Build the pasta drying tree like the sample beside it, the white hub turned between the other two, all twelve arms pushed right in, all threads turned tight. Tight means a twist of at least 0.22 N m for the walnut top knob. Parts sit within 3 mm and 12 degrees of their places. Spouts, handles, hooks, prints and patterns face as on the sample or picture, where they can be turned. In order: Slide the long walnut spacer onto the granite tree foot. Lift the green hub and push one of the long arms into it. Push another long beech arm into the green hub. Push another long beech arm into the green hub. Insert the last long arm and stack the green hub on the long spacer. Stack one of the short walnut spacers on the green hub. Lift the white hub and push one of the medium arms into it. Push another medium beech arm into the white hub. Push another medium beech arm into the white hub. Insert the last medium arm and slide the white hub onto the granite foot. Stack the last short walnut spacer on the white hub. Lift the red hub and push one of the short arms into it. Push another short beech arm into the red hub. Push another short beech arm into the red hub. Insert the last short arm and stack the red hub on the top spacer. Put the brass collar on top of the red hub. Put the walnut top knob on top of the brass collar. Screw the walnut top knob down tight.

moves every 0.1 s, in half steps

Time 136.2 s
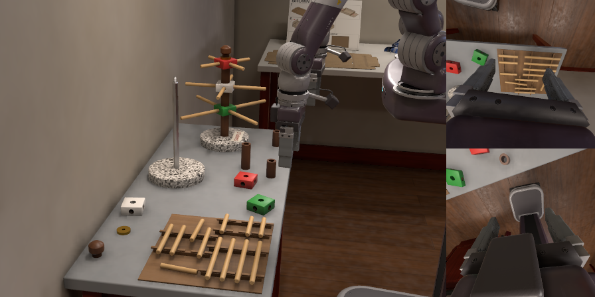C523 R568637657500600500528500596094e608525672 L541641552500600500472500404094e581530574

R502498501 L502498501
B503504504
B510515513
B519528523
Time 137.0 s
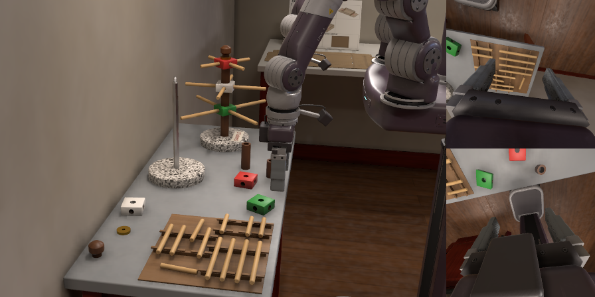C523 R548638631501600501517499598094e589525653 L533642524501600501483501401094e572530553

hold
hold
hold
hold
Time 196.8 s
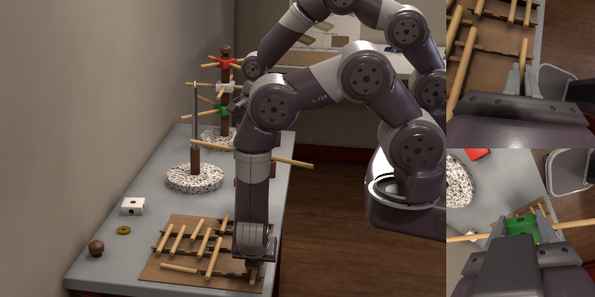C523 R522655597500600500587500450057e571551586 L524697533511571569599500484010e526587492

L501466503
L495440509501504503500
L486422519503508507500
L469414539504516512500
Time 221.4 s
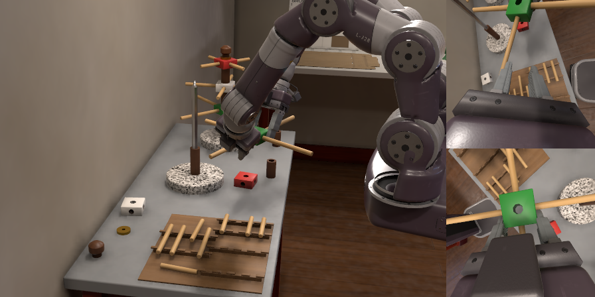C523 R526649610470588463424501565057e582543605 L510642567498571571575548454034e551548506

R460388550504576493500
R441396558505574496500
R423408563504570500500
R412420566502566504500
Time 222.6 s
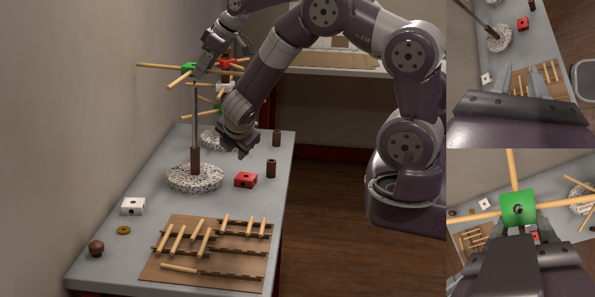C523 R485614644452586517532500595057e573549602 L510642567498571571575548454034e551547506

hold
hold
hold
hold
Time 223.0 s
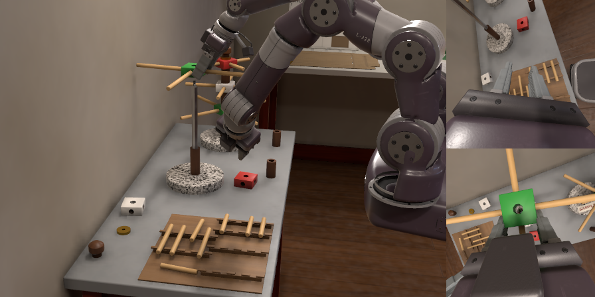C523 R485615643452586516532500595057e572550602 L510642567498571571575548454034e551548506

hold
R504502498
R504508498
R505514496
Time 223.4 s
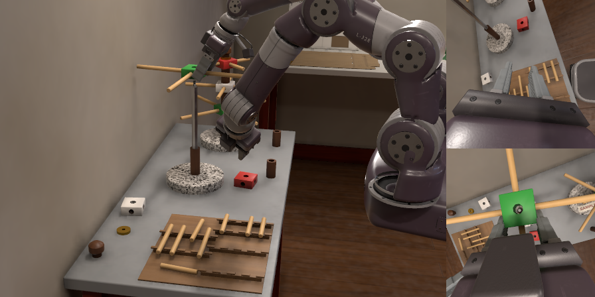C523 R485616643452586516532500595057e572550602 L510642567498571571575548454034e551548506

R505520496
R505524496
R504522498
R503522499
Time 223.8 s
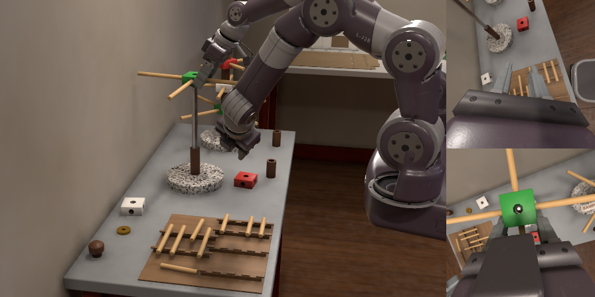C523 R486622643452586516532500595057e572550603 L510642567498571571575548454034e551548506

R503520499
R503516499
R504514498
hold
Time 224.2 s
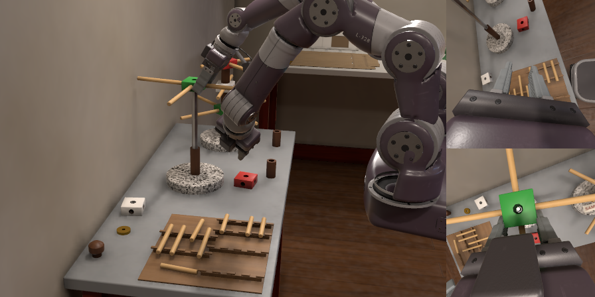C523 R485625643452586516532500595057e571552603 L510642567498571571575548454034e551548506

hold
hold
R506508499
R504522498
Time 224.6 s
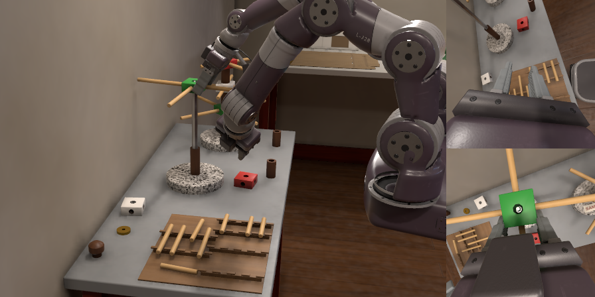C523 R485627643452586517532500595057e571552603 L510642567498571571575548454034e551547506

R503548499
R503570499
R503584499
R503590499
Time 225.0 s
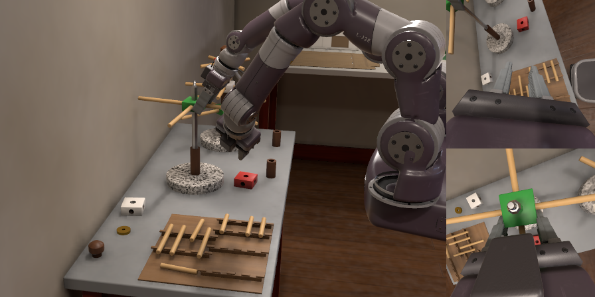C523 R485643643452586516532500595057e567558605 L510642567498571571575548454034e551548506

R503594499
R503594499
R504588498
R503578499
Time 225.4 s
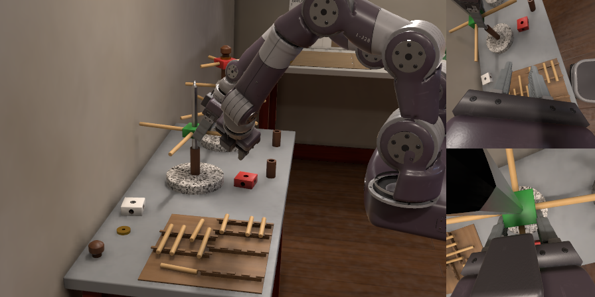C523 R485663643452586516532500595057e562569608 L510642567498571571575548454034e551548506

R503558499
R503536499
R504518498
R504510498
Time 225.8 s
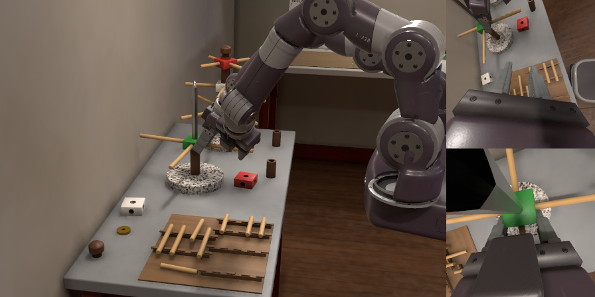C523 R485671643452586516532500595057e560575609 L510642567498571571575548454034e551548506

hold
hold
R503502499500500500515
hold
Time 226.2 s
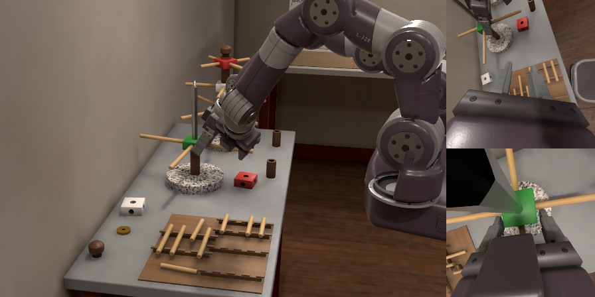C523 R485671643452586516532500595072e559576609 L510642567498571571575548454034e551548506

hold
hold
R504492498
R510482495
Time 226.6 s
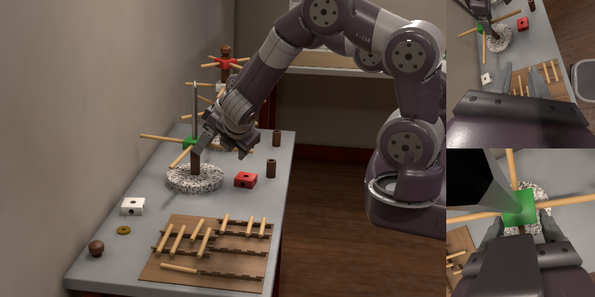C523 R485670643452586516532500595072e560575609 L510642567498571571575548454034e551548506

R522468495
R540450496503496495500
R559438503507488488500
R582444520516474477500
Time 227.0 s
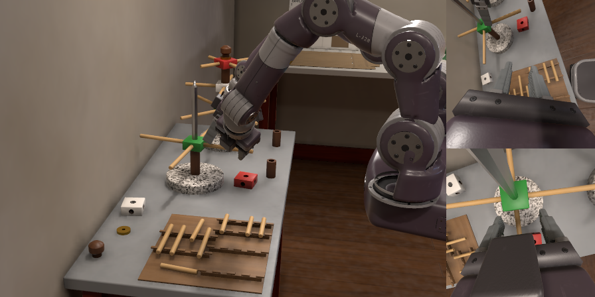C523 R495660643456588517526494596072e565564608 L510642567498571571575548454034e551548506

R603460538525462464477
R616480555532454456500
R620496569536448449500
R614514578536446445500
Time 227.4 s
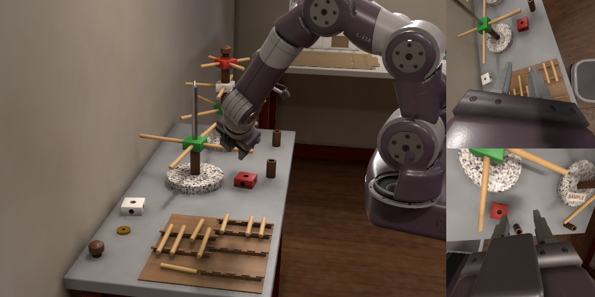C523 R519657655478594527485470594049e573555610 L510642567498571571575548454034e551548506

R607528585539446444500
R597542590540444443500
R587550596540444443500
R573556599539444444500
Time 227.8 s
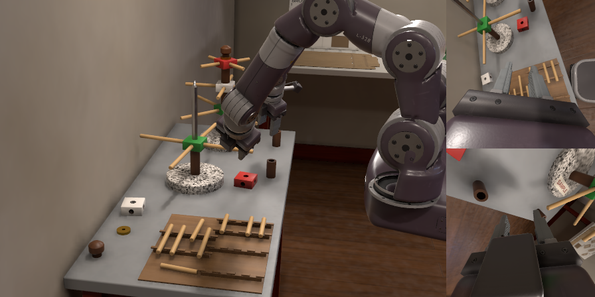C523 R539667675501588548436464567049e573562617 L510642567498571571575548454034e551548506

R562560602541444445500
R550560609543444446500
R537556612541444448500
R524548614539444451500
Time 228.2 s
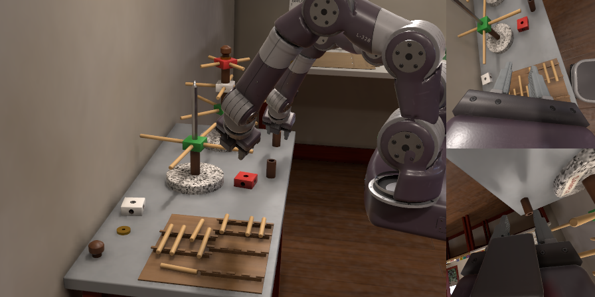C523 R549680698507569572405483526049e572581626 L510642567498571571575548454034e551548506

R514540607535450458500
R506528579525466471500
R502516546514480485500
R502504520508490495500
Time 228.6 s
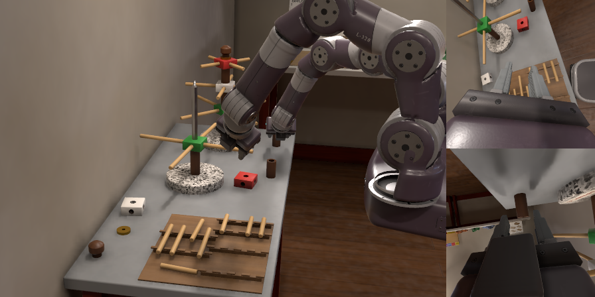C523 R550685713502557582400500503049e575597633 L510642567498571571575548454034e551548506

hold
Re491500506
hold
Re491500506
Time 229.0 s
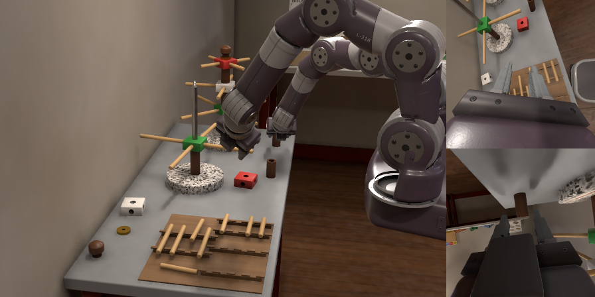C523 R550686714501556583400500502049e575597634 L510642567498571571575548454034e551548506

R501498498
hold
R500498500
R499502506
R501506514
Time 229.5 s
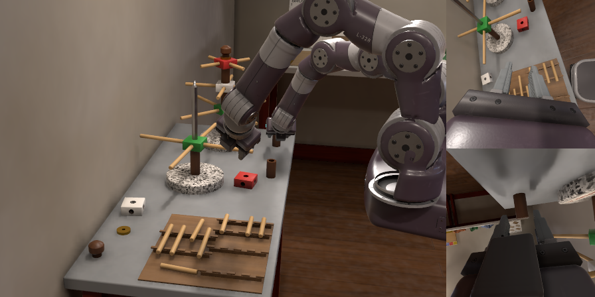C523 R550686715501556583400500502049e575598634 L510642567498571571575548454034e551548506

R500514526501500498500
R500518535
R500518535
R498514529
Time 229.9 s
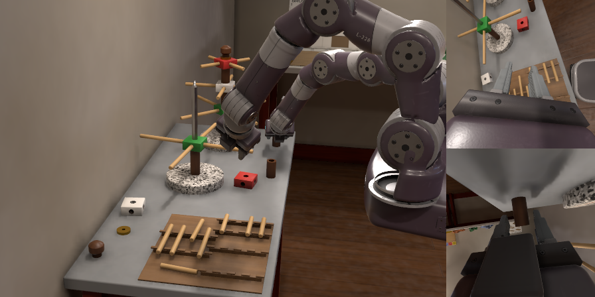C523 R550691722502556583400500502049e577606636 L510642567498571571575548454034e551548506

R498510518
R501504510
R502500504
hold
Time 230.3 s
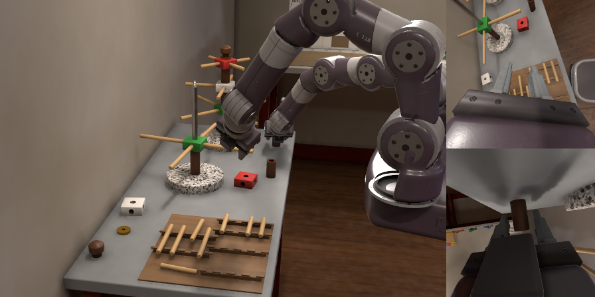C523 R549692725502556583400500502049e578611637 L510642567498571571575548454034e551548506

hold
R499498497502500501460
R499498497502500501460
R502496497500500500465
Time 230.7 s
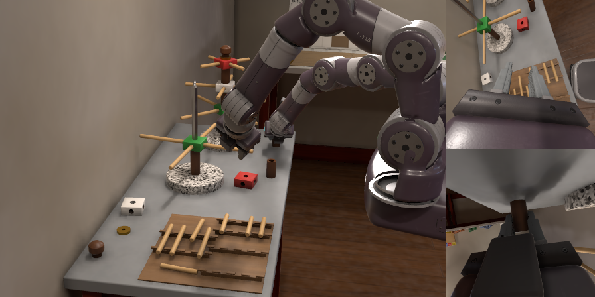C523 R549692725502555583400500502029e578611637 L510642567498571571575548454034e551548506

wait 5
R499496497
R500496496
R500496496
hold
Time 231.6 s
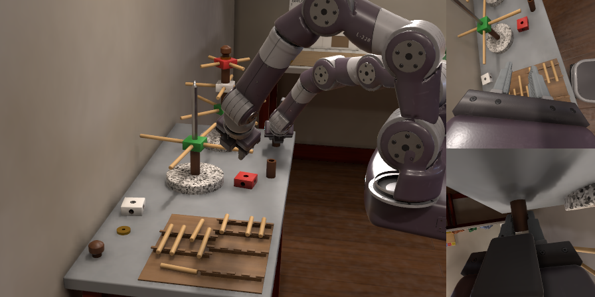C523 R549692724502556583400500502029e578611637 L510642567498571571575548454034e551548506

hold
R501494498
R502484497
R502470497
R501450494500504504500
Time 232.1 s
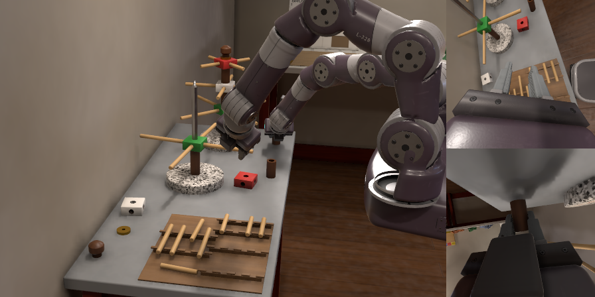C523 R549689724502556583400500502029e578608637 L510642567498571571575548454034e551548506

R501436487497512512500
R498434468493530531500
R497440449487550551500
R492442436484562563500
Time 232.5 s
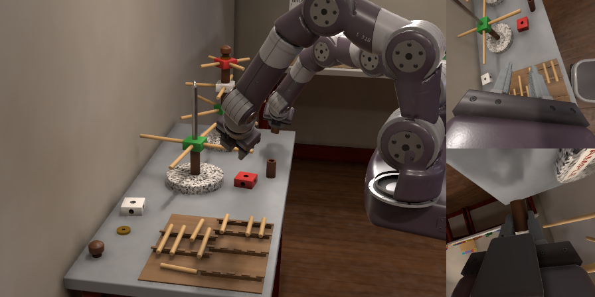C523 R548676718505560580405478523029e576592634 L510642567498571571575548454034e551548506

R488442432484570568500
R485442429483572569500
R481442432483574569500
R480442434481574568500
